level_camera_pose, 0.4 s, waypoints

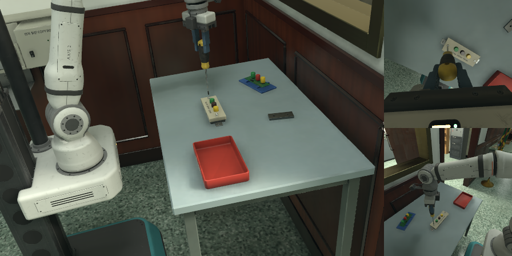R -18 438 1243, 0 100 0, 69 0 -72, 31. Base. Camera 1414, -6 51 86, 99 12 0
R495610561500600500569500428031 B500500500

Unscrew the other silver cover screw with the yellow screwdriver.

R495613561500600500569500428022
